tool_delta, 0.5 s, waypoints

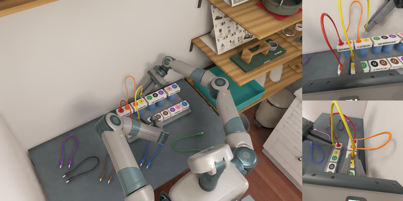R -8 1362 1135, -61 69 -38, -52 0 85, 13. L -22 1421 984, -46 49 74, 85 0 52, 13. Base. Camera 1559, 3 78 62, 100 -3 0

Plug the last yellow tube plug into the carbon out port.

R479499519500500500487 L464500519500500500488 B500500500
